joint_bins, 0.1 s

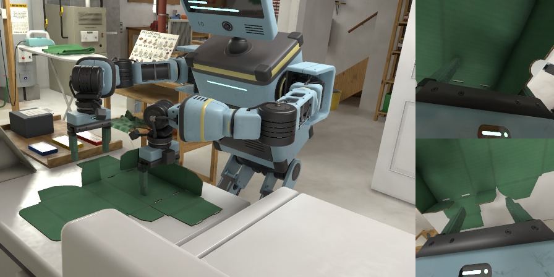R joints 118 11 -79 55 84 -98 -47, 640 -101 95, 0 0 -100, 100 0 0, 89. L joints 115 20 -91 88 89 -88 -20, 523 59 16, -3 -1 -100, -100 -2 3, 107. Torso joints 386. Base. Camera 1234 807 517, -73 -60 -33, -65 76 7

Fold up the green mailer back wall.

128 127 128 125 128 128 126 207 128 128 128 128 128 128 128 250 128 128 128 128
